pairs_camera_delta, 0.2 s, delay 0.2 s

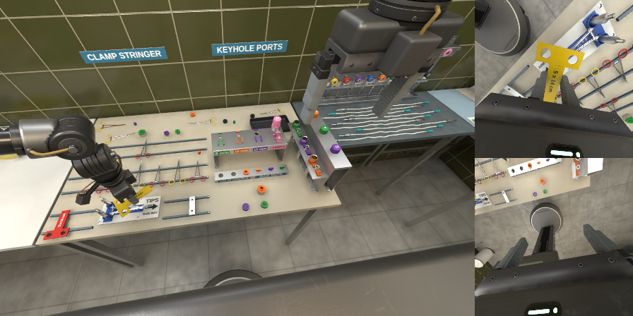R 164 -71 281, 0 61 79, 99 -11 9, 110. L -358 135 633, 0 61 79, -68 -58 45, 27. Base. Camera 700, 0 -61 -79

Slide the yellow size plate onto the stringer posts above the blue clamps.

R: position x=+0 y=+0 z=+0 | L: position x=-67 y=+4 z=+1 rotation rx=-0.2 ry=+16.0 rz=+21.0 grip=-5 | base forward=+0 left=+0 turn_left=+0.0
